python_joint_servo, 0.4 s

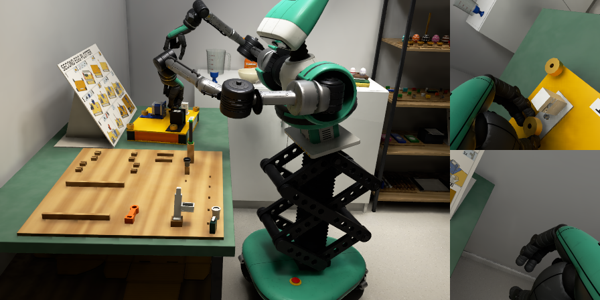R joints 133 86 -82 112 -103 96 -136, 482 -420 1052, 0 0 -100, 92 -39 0, 26, tips 15 26 124, 24 68 125, 7 67 125, -10 40 66, -22 39 59. L joints 105 9 -77 70 112 -75 -63, 527 -131 915, 16 -8 -98, 50 87 1, 19, tips 15 -28 125, 24 -63 125, 6 -60 124, -10 -42 57, -22 -41 52. Torso joints 140. Base. Camera 691 1401 1378, -22 -90 -38, -97 22 3
right.servo_j([2.315, 1.501, -1.432, 1.958, -1.789, 1.683, -2.371])
right.gripper.move(0.026)
right.move_thumb(0.015, 0.026, 0.124)
right.move_index(0.024, 0.068, 0.125)
right.move_middle(0.007, 0.067, 0.125)
right.move_ring(-0.010, 0.040, 0.066)
right.move_little(-0.022, 0.039, 0.059)
left.servo_j([1.827, 0.149, -1.345, 1.227, 1.947, -1.310, -1.101])
left.gripper.move(0.019)
left.move_thumb(0.015, -0.028, 0.125)
left.move_index(0.024, -0.063, 0.125)
left.move_middle(0.006, -0.060, 0.124)
left.move_ring(-0.010, -0.042, 0.057)
left.move_little(-0.022, -0.041, 0.052)
torso.move(0.140)
base.move(0.000, 0.000, 0.000)

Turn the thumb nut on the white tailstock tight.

left.servo_j([2.008, 0.281, -1.569, 1.618, 1.497, -0.982, 0.101])
left.gripper.move(0.024)
left.move_thumb(0.015, -0.027, 0.125)
left.move_index(0.024, -0.065, 0.125)
left.move_middle(0.006, -0.064, 0.124)
left.move_ring(-0.010, -0.041, 0.057)
left.move_little(-0.022, -0.041, 0.053)
